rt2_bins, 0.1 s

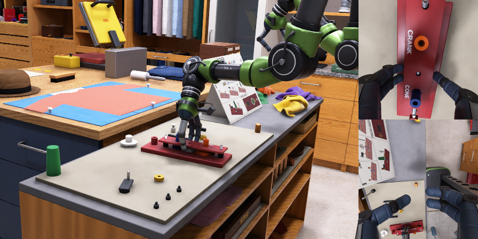R 364 -322 324, -6 0 -100, -100 -4 6, 25, tips 0 -22 129, 12 21 131, -12 21 131. L 465 174 56, -4 -4 -100, -8 100 -4, 55, tips 0 37 145, 12 -36 146, -12 -36 146. Base. Camera -113 1282 480, 47 -84 -27, -87 -50 5

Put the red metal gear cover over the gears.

0 128 128 128 128 128 128 204 128 128 128 128 128 128 128 128 128 128 128 128 128 128 128 131 128 127 128 128 128 128 128 128 128 128 128 128
